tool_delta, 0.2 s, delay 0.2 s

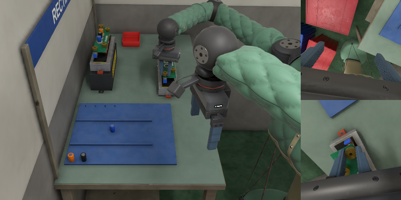R 79 759 1191, 0 100 0, -96 0 27, 22. L 134 507 560, 0 100 0, -21 0 98, 110. Base. Camera 876, 1 61 79, 100 -2 0

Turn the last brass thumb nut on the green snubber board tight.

R500500501500500501515 L500500500500500500500 B500500500
